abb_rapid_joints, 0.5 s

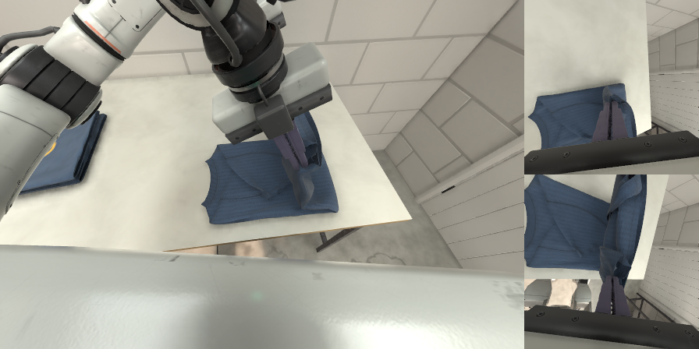R joints 128 3 -104 102 -58 98 78, 336 -53 215, 8 -41 -91, 19 -89 42, 3. L joints 86 15 -61 72 88 -93 -113, 555 -6 213, 8 -41 -91, 19 -89 41, 4. Torso joints 312. Base. Head 3 57. Camera 140 4 468, 54 3 -84, 5 -100 0
T_ROB_R: MoveAbsJ [127.9,2.8,-103.7,102.4,-58.5,97.8,78.2], vmax, fine, tool0;
T_ROB_R: g_MoveTo 3.0;
T_ROB_L: MoveAbsJ [86.3,15.2,-61.4,71.8,87.7,-92.7,-112.6], vmax, fine, tool0;
T_ROB_L: g_MoveTo 3.5;
Set_torso [312.5];
Set_base [0.0,0.0,0.0];
Set_head [3.0,57.4];

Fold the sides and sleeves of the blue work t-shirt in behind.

T_ROB_R: MoveAbsJ [124.2,-7.6,-105.6,96.6,-59.9,95.7,81.4], vmax, fine, tool0;
T_ROB_R: g_MoveTo 4.3;
T_ROB_L: MoveAbsJ [80.1,24.9,-61.4,80.6,88.9,-88.5,-115.2], vmax, fine, tool0;
T_ROB_L: g_MoveTo 0.0;
Set_head [3.1,57.3];
